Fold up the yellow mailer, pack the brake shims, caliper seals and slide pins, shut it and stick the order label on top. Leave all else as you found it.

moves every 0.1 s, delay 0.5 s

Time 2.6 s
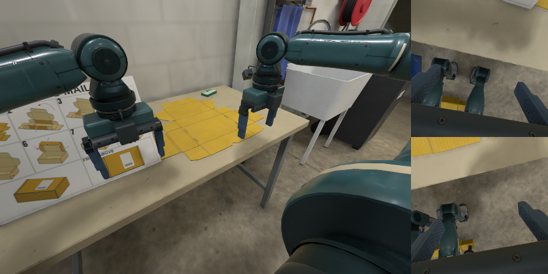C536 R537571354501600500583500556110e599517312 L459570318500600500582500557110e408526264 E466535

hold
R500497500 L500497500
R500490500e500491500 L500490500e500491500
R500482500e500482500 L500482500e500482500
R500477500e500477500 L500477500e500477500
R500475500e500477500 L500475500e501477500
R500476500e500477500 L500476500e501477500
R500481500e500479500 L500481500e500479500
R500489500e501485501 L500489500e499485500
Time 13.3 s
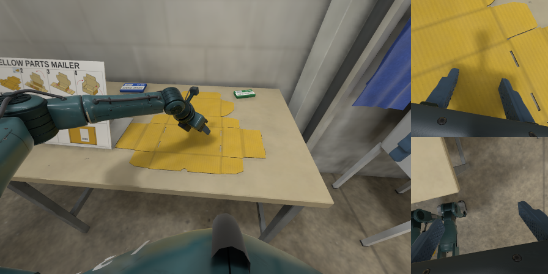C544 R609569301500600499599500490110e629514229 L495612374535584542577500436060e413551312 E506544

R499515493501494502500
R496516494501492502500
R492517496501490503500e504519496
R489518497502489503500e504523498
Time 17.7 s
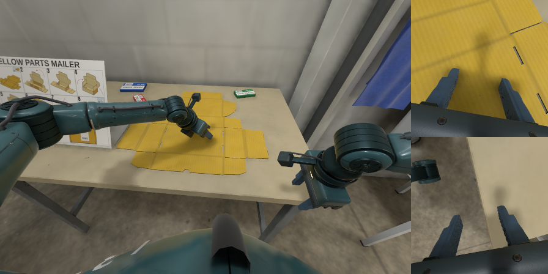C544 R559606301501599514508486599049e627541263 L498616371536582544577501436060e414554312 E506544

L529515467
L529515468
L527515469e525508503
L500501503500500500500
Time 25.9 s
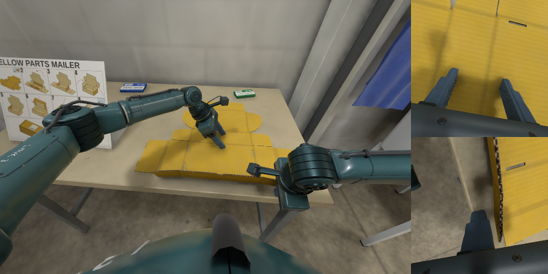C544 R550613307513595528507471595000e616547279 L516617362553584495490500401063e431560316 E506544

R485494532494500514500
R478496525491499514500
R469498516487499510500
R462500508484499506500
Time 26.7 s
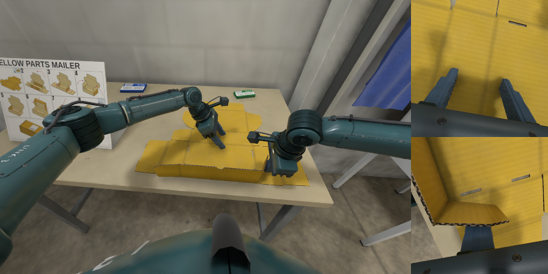C544 R547613327495598519510481598000e615547281 L516618362553584495490500401063e431560316 E506544

R492505489500500500500e497500502
R500501498e500499500
R510495510
R520488519502500500500
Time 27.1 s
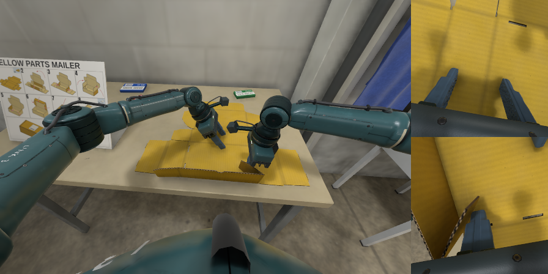C544 R532613327490599499509502600000e603549292 L516618362553584495490500401063e431560316 E506544

R528483516506501500500
R531481508511501499500
R527479500511501499500
R521477496509502499510
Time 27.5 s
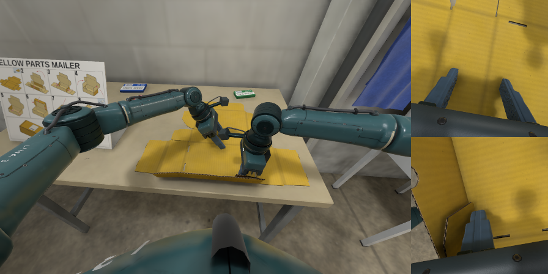C544 R527615322490599498509503600000e601549293 L516618362553584495490500401063e431560316 E506544

R519478503504509500506
R519481513500516502508
R518487523497522503500
R515493528496525504510e496495504
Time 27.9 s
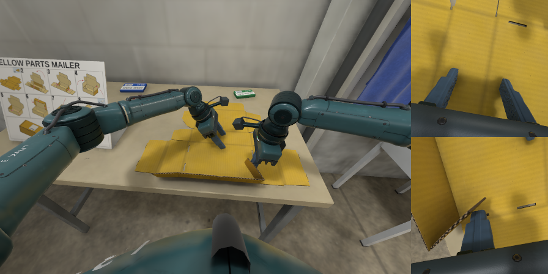C544 R538608328490599507510494599000e609545287 L516617362553584495490500401063e431560316 E506544

R510501527496526503500
R507507523496526502523
R504512522495527501500
R503513522495527501523
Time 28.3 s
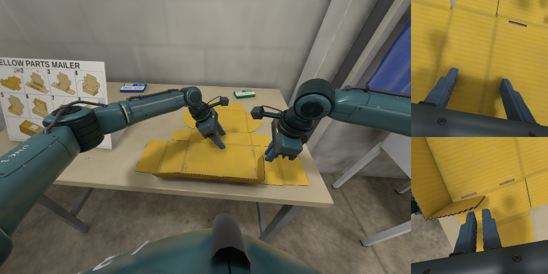C544 R547598329491598516523487596010e615542281 L516617362553584495490500401063e431560316 E506544

R502514522495526502500
R502515522495526502518
R501515522496526501500
R501515521496526501517e484504512
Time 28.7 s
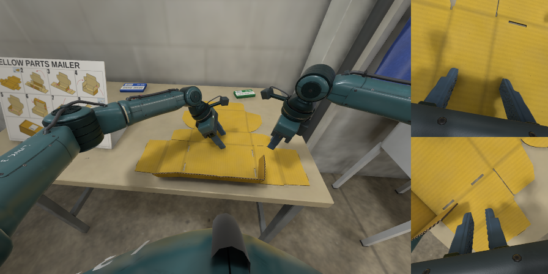C544 R552598340492599513558494581024e613541283 L516617362553584495490500401063e431560316 E506544

R502514521495527502500e483504512
R502514522495527502517e482507511
R501514522496526502500e480507513
R501514520496524501500
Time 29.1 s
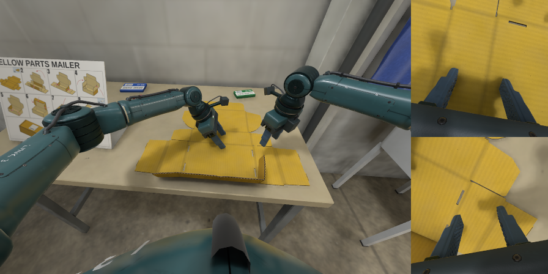C544 R553603349494600508585501552056e606544289 L516617362553584495490500401063e431560316 E506544

R501508513498515501500
R500503505
hold
hold
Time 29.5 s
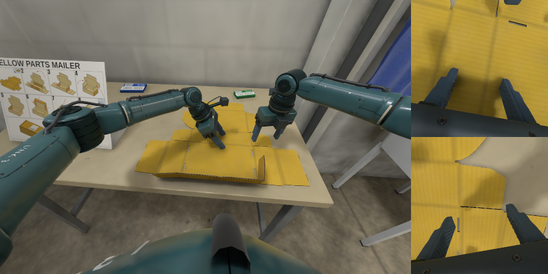C544 R553610358495600503599505514081e598547295 L516618362553584495490500401063e431560316 E506544

R502508501
R503514501
R503516500
R502514500
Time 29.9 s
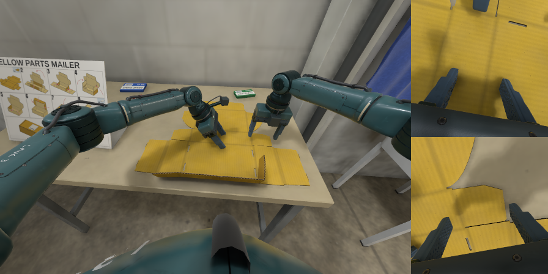C544 R553613364494600501599506490086e593548298 L516617362553584495490500401063e431560316 E506544

R502510501
hold
R501507501499500500500
hold
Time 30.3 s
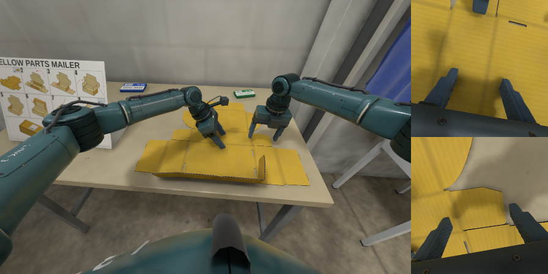C544 R554616364494600501599506491086e593550298 L516617362553584495490500401063e431560316 E506544

hold
R498505501
R495504501
R492503501500500502500
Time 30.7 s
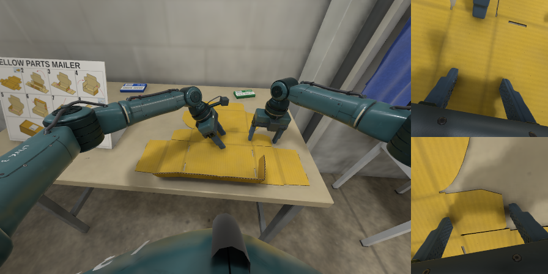C544 R554618364494600501599506491085e593551298 L516617362554584495490500401063e431560316 E506544

R489503501
R491500501
R494497501
R494493501
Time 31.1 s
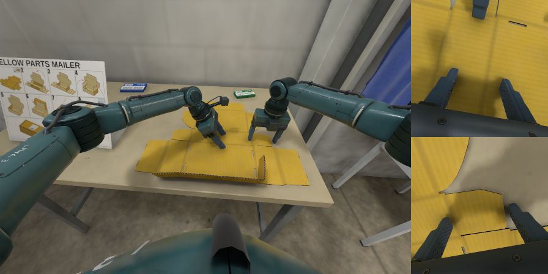C544 R554618364496600500599504491086e592551298 L516617362554584495490500401063e431560316 E506544

R494491501
R493490501
R492489501500499503500
R490488501500499505500
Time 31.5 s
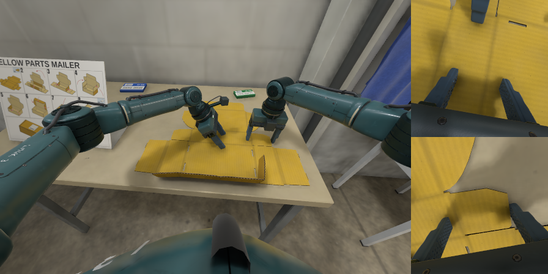C544 R552618364496600500599504490086e591551299 L516617362553584495490500401063e431560316 E506544

R489487501501500506500
R488487501501500507500
R487487501501499509500
R486488501501499511500
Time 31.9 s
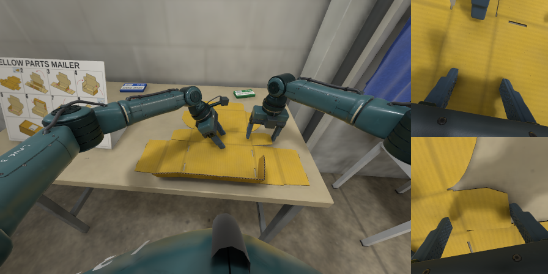C544 R552615364496600500599504490087e591550299 L516617362553584495490500401063e431560316 E506544

R486488501501499512500e507498496
R495490500501499513500
R505492500501499514490
R515501499501500511500
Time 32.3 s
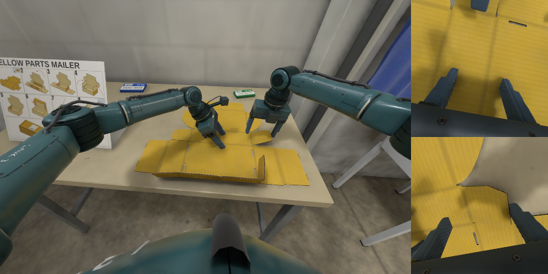C544 R550609364490600502599510490087e592548298 L516617362553584495490500401063e431560316 E506544

R519509499501500507486
R517517499500500502500
R514522500499500497492
R511526500499500492500
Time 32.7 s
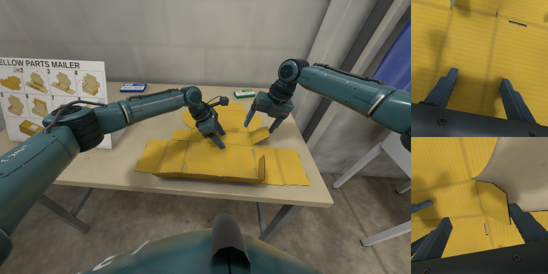C544 R547603364476597503597524491086e596547297 L516617362553584495490500401063e431560316 E506544

R508525500499500489500
R505517500499500492500
hold
hold
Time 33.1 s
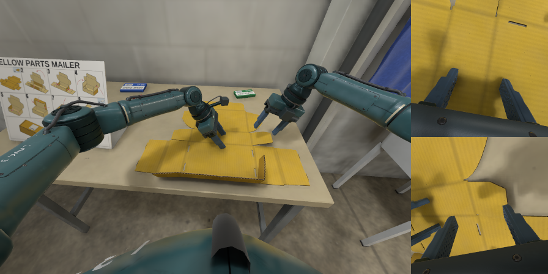C544 R554606363466594504594534491068e602551292 L516617362553584494490500401063e431560316 E506544

hold
R493502502500500500490
R488501502500500502480
R489492502501500509500
